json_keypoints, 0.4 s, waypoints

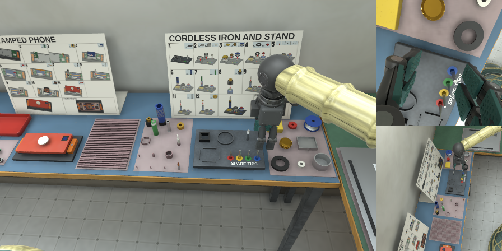R 735 -97 94, 0 0 -100, -90 -45 0, 59. Camera 181 -227 755, 54 39 -74, 52 -85 -7
{"arm": {"points": [734.8, -98.0, 213.8, 770.5, -79.8, 94.0, 699.6, -115.1, 93.6]}}

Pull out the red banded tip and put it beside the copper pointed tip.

{"arm": {"points": [663.7, -18.9, 221.1, 698.6, -0.4, 101.1, 627.7, -35.7, 101.2]}}
